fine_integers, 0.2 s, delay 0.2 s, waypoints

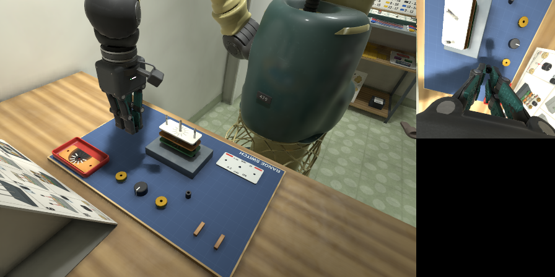R 697 -70 934, 1 0 -100, 98 20 1, 11. Camera 927 346 1291, -59 -47 -65, -68 73 10
69663,-6993,93407,19836,24333,129,1142

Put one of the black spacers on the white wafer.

62629,-6241,96581,19968,24282,13,0
